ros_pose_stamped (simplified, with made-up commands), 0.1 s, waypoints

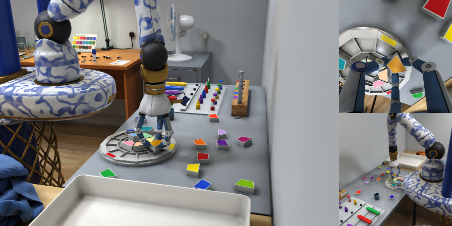R 426 -110 829, 0 -1 -100, 3 -100 1, 35, tips 0 -26 146, 21 12 146, -23 13 146. Base. Camera 695 -977 1253, -24 91 -35, 97 25 -1
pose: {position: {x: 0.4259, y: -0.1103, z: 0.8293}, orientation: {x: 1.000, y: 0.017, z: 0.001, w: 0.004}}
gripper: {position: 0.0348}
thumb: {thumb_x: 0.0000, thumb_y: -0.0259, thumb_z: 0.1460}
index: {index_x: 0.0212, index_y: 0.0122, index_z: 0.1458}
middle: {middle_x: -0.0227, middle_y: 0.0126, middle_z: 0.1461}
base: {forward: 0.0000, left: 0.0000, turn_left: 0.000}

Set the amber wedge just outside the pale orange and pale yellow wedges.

pose: {position: {x: 0.4259, y: -0.1103, z: 0.8153}, orientation: {x: 1.000, y: 0.016, z: 0.002, w: 0.005}}
gripper: {position: 0.0198}
thumb: {thumb_x: 0.0000, thumb_y: -0.0222, thumb_z: 0.1465}
index: {index_x: 0.0202, index_y: 0.0115, index_z: 0.1457}
middle: {middle_x: -0.0197, middle_y: 0.0106, middle_z: 0.1451}
base: {forward: 0.0004, left: -0.0003, turn_left: 0.001}
